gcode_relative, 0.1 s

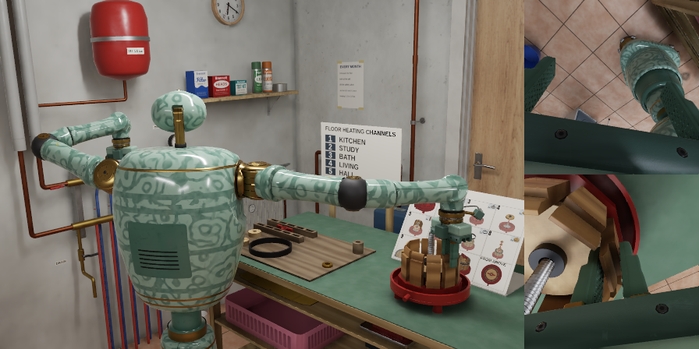R 49 -797 141, -2 -1 -100, -79 -61 2, 18. L 361 376 295, 0 0 -100, 0 -100 0, 110. Base. Camera -1399 -614 714, 95 23 -21, 23 -97 -3

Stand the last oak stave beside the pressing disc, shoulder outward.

T1 G91 G1 X0.0 Y0.0 Z0.0 A0.0 B0.0 C0.0 S28.0
